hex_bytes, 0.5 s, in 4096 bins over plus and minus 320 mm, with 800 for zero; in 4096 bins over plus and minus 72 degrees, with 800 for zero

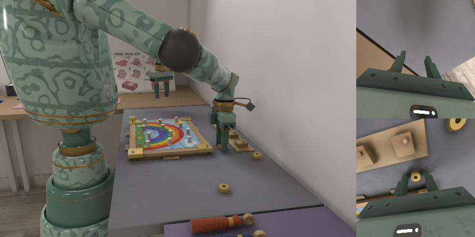R 140 341 815, -1 100 -1, 16 -1 -99, 40. L -83 272 1295, 0 100 -1, -74 -1 -68, 50. Base. Camera 357, 0 29 96, 100 1 0

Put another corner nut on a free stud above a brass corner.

8017FE7E77FF8007F8FEF8008008008008008008CC800800800
